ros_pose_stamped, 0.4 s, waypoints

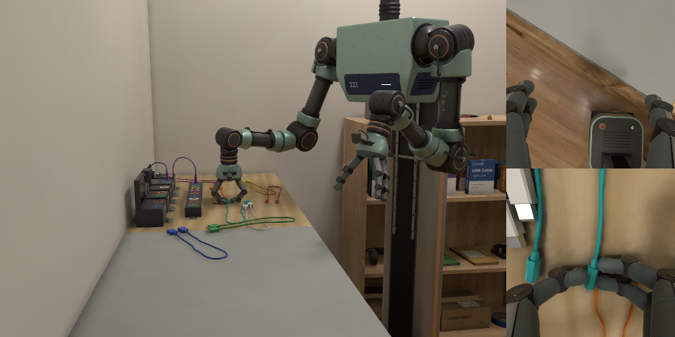R 437 -360 801, -4 -8 -100, 88 -47 0, 8, tips 0 -11 128, 12 15 129, -12 12 131. L 415 235 950, 41 0 -91, 0 -100 0, 126, tips 0 75 145, 12 -74 147, -12 -74 147. Base. Camera 1347 1128 1228, -55 -81 -17, -83 56 -1
right_pose: {position: {x: 0.4375, y: -0.3596, z: 0.8009}, orientation: {x: 0.856, y: 0.514, z: -0.038, w: 0.023}}
right_gripper: {position: 0.0082}
right_thumb: {thumb_x: 0.0000, thumb_y: -0.0114, thumb_z: 0.1281}
right_index: {index_x: 0.0115, index_y: 0.0154, index_z: 0.1287}
right_middle: {middle_x: -0.0115, middle_y: 0.0124, middle_z: 0.1307}
left_pose: {position: {x: 0.4154, y: 0.2351, z: 0.9499}, orientation: {x: -0.978, y: 0.000, z: -0.209, w: 0.001}}
left_gripper: {position: 0.1261}
left_thumb: {thumb_x: 0.0000, thumb_y: 0.0751, thumb_z: 0.1454}
left_index: {index_x: 0.0115, index_y: -0.0741, index_z: 0.1465}
left_middle: {middle_x: -0.0115, middle_y: -0.0741, middle_z: 0.1465}
base: {forward: 0.0000, left: 0.0000, turn_left: 0.000}

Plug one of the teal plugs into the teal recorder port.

right_pose: {position: {x: 0.4355, y: -0.3593, z: 0.8121}, orientation: {x: 0.857, y: 0.513, z: -0.039, w: 0.022}}
right_gripper: {position: 0.0000}
right_thumb: {thumb_x: 0.0000, thumb_y: -0.0101, thumb_z: 0.1272}
right_index: {index_x: 0.0115, index_y: 0.0140, index_z: 0.1294}
right_middle: {middle_x: -0.0115, middle_y: 0.0075, middle_z: 0.1286}
left_pose: {position: {x: 0.4156, y: 0.2350, z: 0.9499}, orientation: {x: -0.978, y: 0.000, z: -0.209, w: 0.001}}
base: {forward: -0.0001, left: -0.0002, turn_left: -0.001}
